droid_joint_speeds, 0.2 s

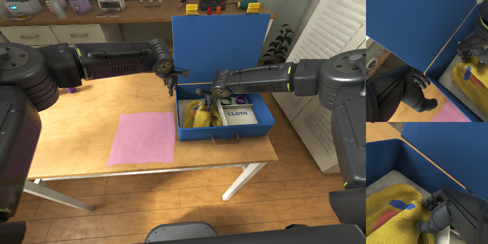R joints 98 31 -124 85 69 -45 76, 612 -158 31, -13 9 -99, 98 -11 -14, 35, tips 12 16 104, 18 63 105, 3 63 105, -10 63 102, -23 65 92. L joints 99 15 -108 78 76 -57 56, 616 -2 132, -10 3 -99, -96 25 10, 33, tips 13 -16 104, 18 -62 105, 3 -62 105, -11 -63 102, -23 -64 92. Torso joints 677. Base. Camera 130 -6 540, 62 -5 -79, -8 -100 0

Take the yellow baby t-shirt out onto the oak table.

[-0.03, 0.00, 0.00, 0.01, -0.04, 0.01, 0.03, 0.67, 0.004, 0.037, -0.005, 0.000, -0.025, -0.005, 0.000, -0.016, -0.005, 0.000, -0.026, 0.000, -0.004, -0.029, 0.000, 0.00, 0.00, 0.00, 0.00, 0.00, 0.00, 0.00, 0.59, 0.000, 0.000, 0.000, 0.000, 0.000, 0.000, 0.000, 0.000, 0.000, 0.000, 0.000, 0.000, 0.000, 0.000, 0.000, 0.000, 0.000, 0.000, 0.00]
